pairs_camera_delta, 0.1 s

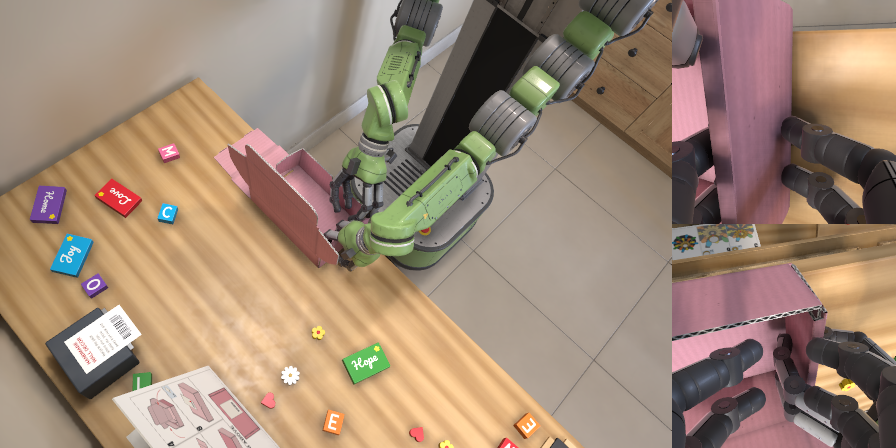R 32 -30 1205, -27 81 52, 69 54 -48, 27, tips 18 -21 146, 18 22 146, -18 21 147, -18 -21 147. L 10 56 1232, -37 16 92, 58 81 9, 6, tips 18 5 145, 18 -18 146, -18 -17 145, -18 6 145. Base. Camera 1140, 13 -44 -89

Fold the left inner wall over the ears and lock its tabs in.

R: position x=-6 y=+9 z=+27 rotation rx=+2.5 ry=-1.2 rz=+1.2 grip=-8 thumb thumb_x=+0 thumb_y=+0 thumb_z=+0 index index_x=+0 index_y=-8 index_z=+2 middle middle_x=+0 middle_y=+1 middle_z=+0 ring ring_x=+0 ring_y=+1 ring_z=+0 | L: position x=+0 y=+1 z=+0 rotation rx=+0.4 ry=+0.1 rz=+0.3 grip=-6 thumb thumb_x=+0 thumb_y=-4 thumb_z=-2 index index_x=+1 index_y=+9 index_z=-4 middle middle_x=+1 middle_y=+8 middle_z=-4 ring ring_x=+1 ring_y=-4 ring_z=-2 | base forward=+0 left=+0 turn_left=+0.0
